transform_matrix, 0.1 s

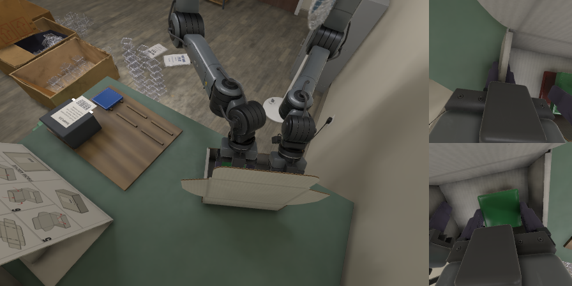R 525 -41 896, 26 0 -97, 2 -100 0, 81. L 548 110 864, 53 1 -85, 2 -100 0, 13. Base. Camera 770 -116 1457, -52 2 -85, -10 99 8
right matrix: 0.966 0.024 0.259 0.525 0.025 -1.000 0.002 -0.041 0.259 0.005 -0.966 0.896; gripper: 0.081
left matrix: 0.850 0.017 0.527 0.548 0.015 -1.000 0.009 0.110 0.527 0.001 -0.850 0.864; gripper: 0.013
base: 0.000 0.000 0.000

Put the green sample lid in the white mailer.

right matrix: 0.965 0.024 0.261 0.524 0.024 -1.000 0.005 -0.043 0.261 0.001 -0.965 0.871; gripper: 0.070
left matrix: 0.838 0.011 0.546 0.546 0.007 -1.000 0.009 0.111 0.546 -0.004 -0.838 0.858; gripper: 0.004
